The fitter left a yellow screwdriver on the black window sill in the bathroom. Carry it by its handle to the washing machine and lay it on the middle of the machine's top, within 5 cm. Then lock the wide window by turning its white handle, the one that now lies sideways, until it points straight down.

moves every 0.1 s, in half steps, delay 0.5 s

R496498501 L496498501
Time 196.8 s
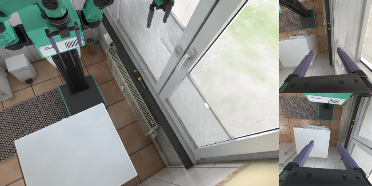C565 R449651360500600500588500548080e384627366 L541651407500600500588500548080e477627418

hold
L497502497503502500500
L500510494507506499500
L503516489513510499500e504514472
L503522483518514499500e507522458
L505530476523518501500e507528452
L505538473525522501500e508536447
L507546472530526503500e506544442
L507552469534530504500e507554437
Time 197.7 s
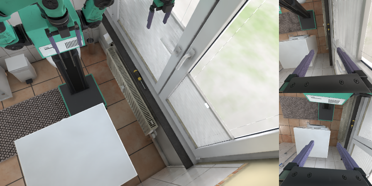C565 R449651361500600500588500548080e384627366 L542652406500600503589499546080e477627416

L506558465538534506500e504562434
R496500501 L506564465541538509500e504572436
L506568465543542512500e502582441
L510566466546548514500e502588449
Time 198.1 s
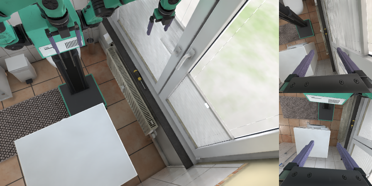C565 R449651360500600500588500548080e384627366 L543658402500599517593494535080e478633406

L513562467549552517500e502592458
L514558468552554518500e501596463
L514556465557556521500e498598474
L513558461561556525500e499598487
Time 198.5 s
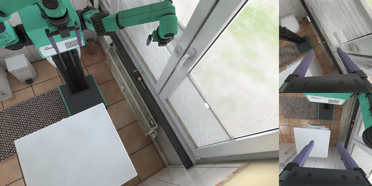C565 R449651360500600500588500548080e384627366 L546673394504589546600493505080e479647392

L506566456563554529500e496594493
L497574456565552532500e492594500
L489578459567548534500e487588504
L482582463565542535500e485576511
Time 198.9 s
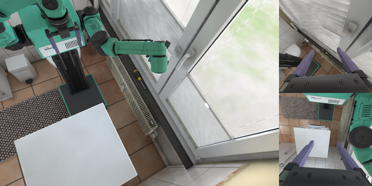C565 R449651360500600500588500548080e384627366 L549687386517567572594511467080e479667382

L477584469560536535500e485568514
L475582476554532532500e484560515
L474574483550526527500e485550516
L474564489543520523500e490538515
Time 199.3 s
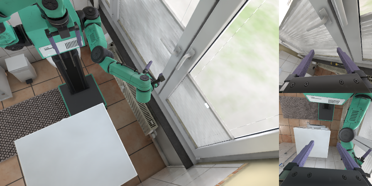C565 R449651360500600500588500548080e384627366 L551702376540535585568552447080e477689380

L478552493533516518500e490532512
L483538499524510514500e494520511
L489522502514506509500
L494506503
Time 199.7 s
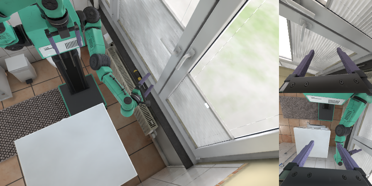C565 R449651360500600500588500548080e384627366 L547721367559508580535587465080e473705383

hold
hold
L497498506500500500500
hold
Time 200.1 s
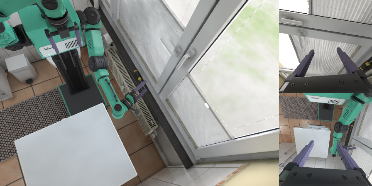C565 R449651360500600500588500548080e384627366 L543733365568496573519597488080e470712386

R497506503e501508499 L498504504e504504499
R497520503e501522499 L497516503e504516499
R499534501e501536499 L497532503e504530499
R499546501e499542496 L498544504e510530496
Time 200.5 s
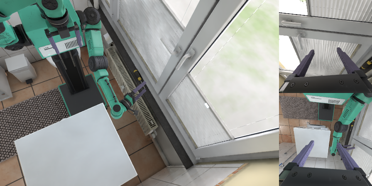C565 R449651360500600500588500548080e384627366 L542734365569496572517598490080e470713386

R499548501e497542494 L500546503e516524496
R499544501e499542496 L498542504e513526496
R497536503e501540499 L498536504e504534499
R497536506e503540500 L497536503e501536499
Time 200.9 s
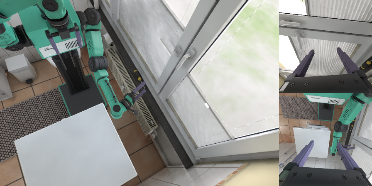C565 R449653360500600500588500548080e384629366 L542736365569495572517598490080e470715386

R498538504e503542500 L496538504e501538499
R499536501e506542500 L497534506e496544501
R499524501e510540505 L498522504e487552504
R497510503
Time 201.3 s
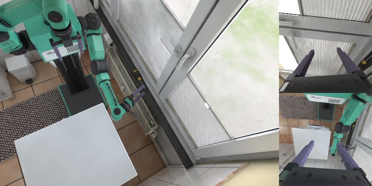C565 R449663360500600500588500548080e383637365 L542746365569495572517598490080e472722385

hold
hold
hold
hold
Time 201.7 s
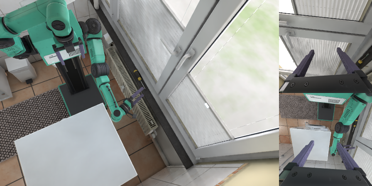C565 R449672360500600500588500548080e383646365 L542756365569496572517598490080e471732385

hold
hold
Le507506505
L497498506500500500468
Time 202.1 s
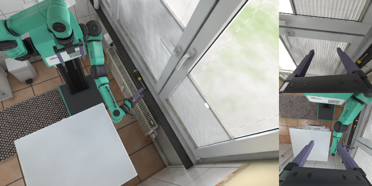C565 R449673360500600500588500548080e384649366 L542756365569496572517598490080e470736386

L504504513508504500500
L511508517518512499500
L518512522528518498500e480560543
L519518526534520498500e481564553
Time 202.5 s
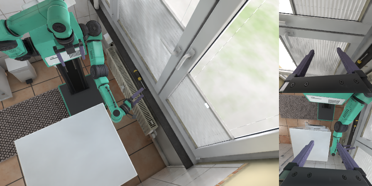C565 R449674360500600500588500548080e384649366 L542757365569495572517598490080e470735386

L520524528541524500500
L520528528545526502500
L516530529547526503500e483560587
L513532529548526505500e484552594
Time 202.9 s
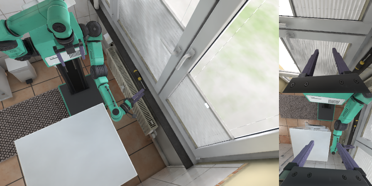C565 R449674360500600500588500548080e384649366 L544758367572491569517599496048e468742389

L510534529548528507500e474540592
L507534529546526509500e473530591
L502536528546526509500e473522591
L499538531546526509500
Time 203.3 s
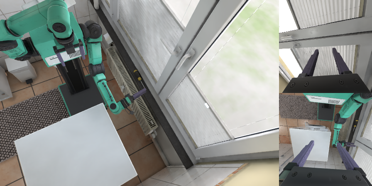C565 R449674360500600500588500548080e384649366 L548762371581476553517597518048e462756403

L497540532546526512500
L497540532546526512500
L494540535545526510500e469490578
L492542538545526513500e470484574
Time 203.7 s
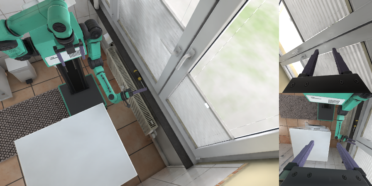C565 R449674360500600500588500548080e384649366 L551770378591466524519585548048e457766424

L490542539545526513500e475478575
L489542541545528513500
L487544545543528514500
L487546548543526514500
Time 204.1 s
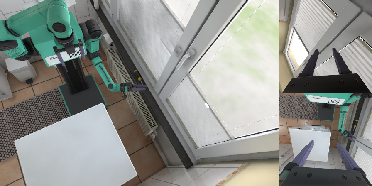C565 R449674360500600500588500548080e384649366 L551780385596472490526563574048e450767444

L485546549545526513500
L484544550545528516500
L482544555545528516500
L481546559543528514500
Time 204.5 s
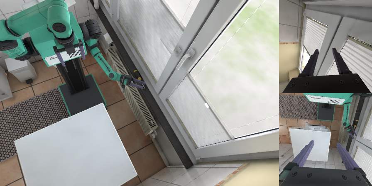C565 R449674360500600500588500548080e384649366 L550788392593487467536541584048e444763460

L481546564543528517500e502480531
R499498501 L480544570543528517500e511478536
L480544573542530516500e524472546
L479542574542530516500e535466552
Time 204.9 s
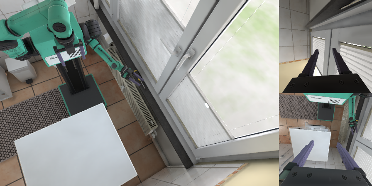C565 R449674361500600500588500548080e384649366 L547799403584512448550516585048e438757469

L482538571539526516500
L485534569535522514500e531474534
L488526558529520511500e518490516
L490518542521516508500e508500503
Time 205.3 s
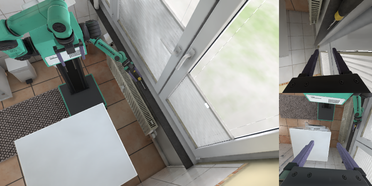C565 R449674360500600500588500548080e384649366 L543809416569541440567497574048e438752476

L492510524513508505500e504502499
L497502508504502502500e501500499
L499498501
hold
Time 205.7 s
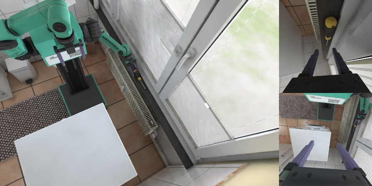C565 R449674361500600500588500548080e384649366 L539819434548568445583485553048e445745485

hold
hold
L497496500
hold
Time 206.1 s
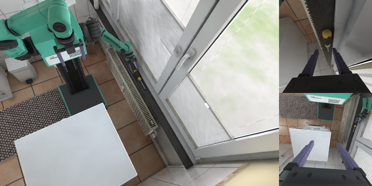C565 R449674360500600500588500548080e384649366 L537822440541575449588483545048e447745486

hold
L497498500
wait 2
L504508502
L510520505500498500500
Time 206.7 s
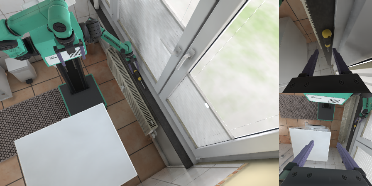C565 R449674360500600500588500548080e384649366 L537822440541575449588483545048e446745486

L512530508
L512536508
L508536506
L506532503
L503526503
L501518504
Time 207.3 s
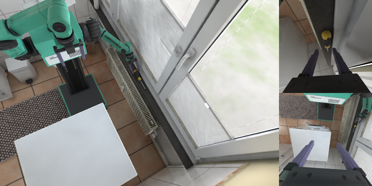C565 R449674360500600500588500548080e384649366 L538824441541575449587483546048e448746485

L499508501
hold
hold
L499498501501500499460
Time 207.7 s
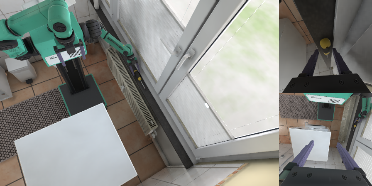C565 R449674360500600500588500548080e384649366 L541832442541575449587483546048e453749484

L499498501501500499460
L497498500500500500460
L497498500500500500466
hold
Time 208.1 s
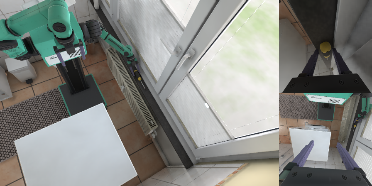C565 R449674360500600500588500548080e384649366 L541835442542575449587483546048e454750483

hold
hold
hold
hold
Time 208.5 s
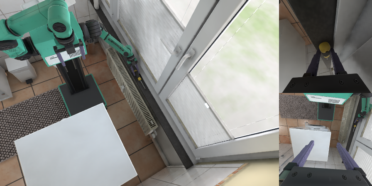C565 R449674360500600500588500548080e384649366 L541835442542576450587482546033e454750483

Le492512488
Le481528468
L500498500e478536452
Le479538445
L497498500e484534444
L494484500
L492466497
L488446490
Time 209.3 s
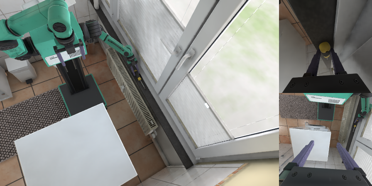C565 R449674360500600500588500548080e384649366 L541835442542576450587482546033e452753480

L482432478
L478434452497502500500
L475444425497504500500
L474456410
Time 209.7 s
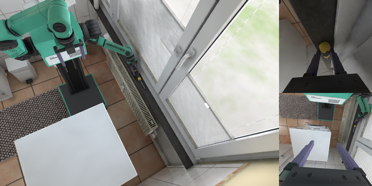C565 R449674360500600500588500548080e384649366 L541834442542576450587482546033e448759470

L474464401499504499500
L473468400499506499500
L473468400e495510477
L473468400497504500500e506506492
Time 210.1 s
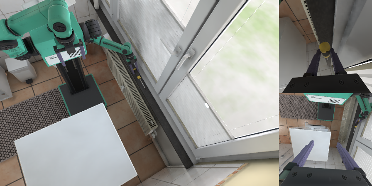C565 R449674361500600500588500548080e384649366 L538822439542576450587482546033e441757470

L471468401497504500500e509510483
L473468403497504500500e515512481
L473468403499506499500e518514472
L471468401500506500500e514516457
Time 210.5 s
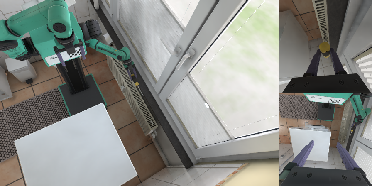C565 R449674360500600500588500548080e384649366 L532813416540576449589482543033e436759463

L470468400499504501500e523518460
L470468403497504500500e525516463
L468470404499506499500
L465470404499506499500
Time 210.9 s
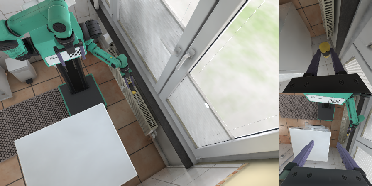C565 R449674360500600500588500548080e384649366 L527806393539576447589483541033e438761459

L463470404497506500500e526508449
L460472404497506500500e530506453
L460474406499506499500e519500441
L455474408497508500500e519498441
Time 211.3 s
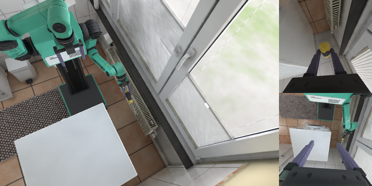C565 R449674360500600500588500548080e384649366 L520799371537576446591483538033e442765450

L450474408497510500500e532498449
L444476410500514500500e529494449
L438478413499518501500e532490452
L434482417497522500500e527488456
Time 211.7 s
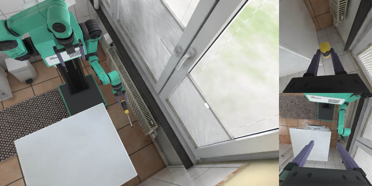C565 R449674360500600500588500548080e384649366 L513794350535576445592482534033e447767438

L428486422497522500500e523486457
L419490428499524501500e523486460
L412494432499526501500e521484461
L409496437499526501500e520482463
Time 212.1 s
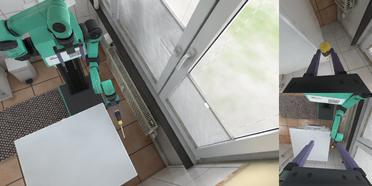C565 R449674360500600500588500548080e384649366 L502789329531576443594482528033e452766425

L406496440499528501500e516480461
L407502441499530501500e516476458
L410506441499530501500e505472455
L419516445499522501500e493468454
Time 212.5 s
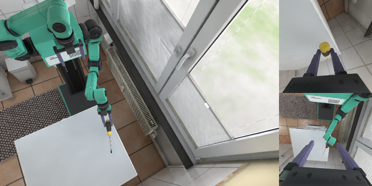C565 R449674360500600500588500548080e384649366 L487786311522576438598482512033e458763415

L426524446497514503500e493466454
L441530454497508503500e496464457
L455532463499506501500e499464460
L467530470e497466465
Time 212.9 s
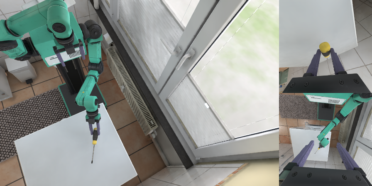C565 R449674360500600500588500548080e384649366 L467786296509576435598482492033e461758406

L477522478500504503500e493470471
L485512490e495480483
hold
hold
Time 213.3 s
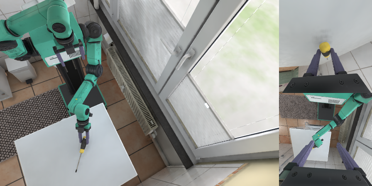C565 R449674360500600500588500548080e384649366 L452791284501575434596482481033e460751396

hold
hold
hold
L500498503
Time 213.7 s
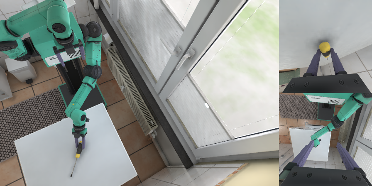C565 R449674360500600500588500548080e384649366 L446797278499576435596482478033e459744390

L501498504
hold
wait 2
L500496503
Le519494496
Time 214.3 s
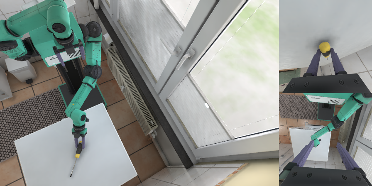C565 R449674360500600500588500548080e384649366 L446797278499576435596483478033e459744390

Le531486493
Le533482491
Le532480490
L497498503e529478490
Le525476488
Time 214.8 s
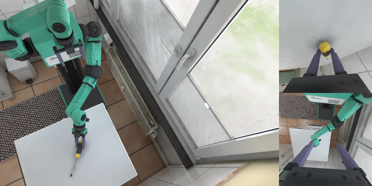C565 R449674360500600500588500548080e384649366 L446797279499576435596483478033e459745390

L501502504
L501506504
L500508503
L499508501
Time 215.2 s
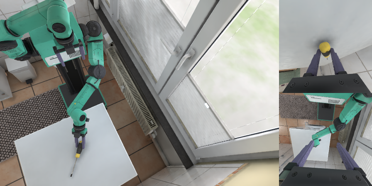C565 R449674360500600500588500548080e384649366 L447797279499575434596482479033e466741389

L497508503
L500498503
hold
hold
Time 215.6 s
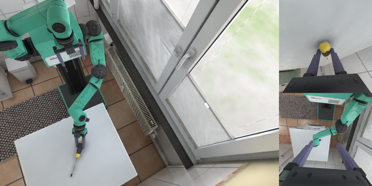C565 R449674360500600500588500548080e384649366 L447797279499576435596483478033e470739388

hold
hold
hold
L498498504500500500519
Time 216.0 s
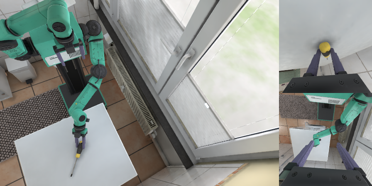C565 R449673361500600500588500548080e384649366 L446799279499575434596482479033e469739388

hold
hold
hold
L500496503
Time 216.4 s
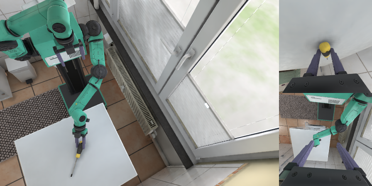C565 R449674360500600500588500548080e384649366 L447799279499575434596483478033e469739388

L500482508
L499466514
L501456521
L501448524
L502448523
